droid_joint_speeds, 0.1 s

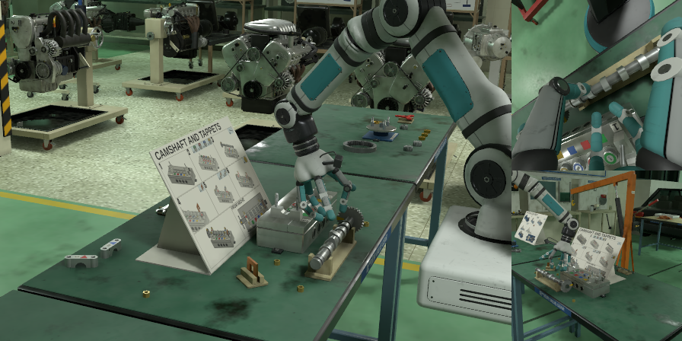R joints 27 36 98 -13 67 -24, 456 -260 107, -40 -3 -91, 91 6 -40, 43, tips 0 -30 146, 113 -37 129, 17 24 147, -18 24 147, -113 -37 129. Torso joints 658. Base. Camera 7 1275 674, 37 -88 -29, -92 -39 3

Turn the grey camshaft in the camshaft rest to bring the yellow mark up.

[0.00, 0.04, -0.02, -0.01, 0.01, 0.00, 0.73, 0.000, 0.000, 0.000, 0.000, 0.000, 0.000, 0.000, 0.000, 0.000, 0.000, 0.000, 0.000, 0.000, 0.000, 0.000, -0.001, 0.000, 0.000, 0.00]
